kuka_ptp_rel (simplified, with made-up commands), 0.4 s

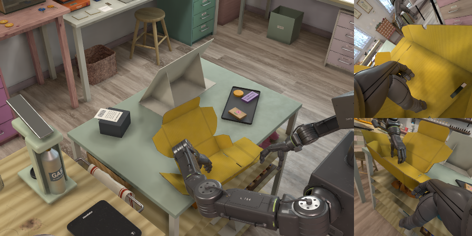R joints 45 77 -74 137 36 -40 72, 384 -174 841, -5 37 -93, 98 19 3, 60, tips 13 3 105, 18 76 105, 3 76 105, -10 76 102, -24 78 91. L joints 73 20 -84 57 111 -66 -77, 577 47 816, 6 1 -100, 23 97 3, 60, tips 13 -3 104, 17 -76 105, 3 -76 105, -10 -76 102, -23 -76 91. Torso joints 675. Base. Camera -111 968 2027, 52 -58 -62, -74 -68 1

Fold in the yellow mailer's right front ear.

R: PTP_REL {A1 5.31, A2 -11.68, A3 1.51, A4 -6.38, A5 0.93, A6 -9.32, A7 -3.03}
R: GRIP(60.1)
L: PTP_REL {A1 0.01, A2 0.08, A3 0.00, A4 0.15, A5 -0.02, A6 0.03, A7 0.06}
